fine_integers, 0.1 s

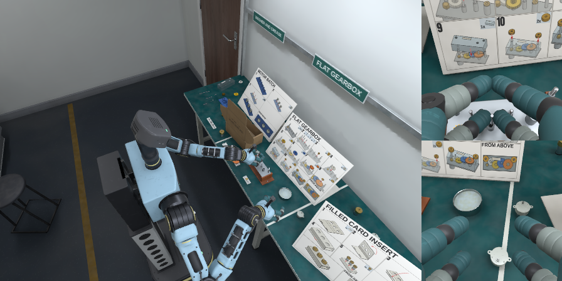R 498 -290 154, 79 14 -60, 17 -98 0, 39, tips 19 -28 131, 19 28 131, -19 28 131, -19 -28 131. L 607 9 103, 81 -7 -58, -9 -100 -1, 0, tips 19 7 131, 19 -7 131, -19 -8 132, -19 9 132. Base. Camera 52 -655 1259, 24 60 -76, 91 -42 -4
49827,-29019,15436,-27308,-2380,-13613,3945,1858,-2766,13056,1857,2799,13070,-1857,2767,13065,-1857,-2797,13071,60734,908,10319,27630,-1302,14183,0,1857,651,13105,1857,-717,13102,-1857,-786,13193,-1857,884,13177,0,0,0

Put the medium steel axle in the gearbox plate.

49827,-29007,15440,-27316,-2386,-13614,3950,1858,-2771,13052,1857,2807,13064,-1857,2773,13058,-1857,-2807,13064,60613,1018,9953,27657,-1359,14275,40,1857,531,13105,1857,-450,13025,-1857,-363,13042,-1857,462,13030,9,-5,0
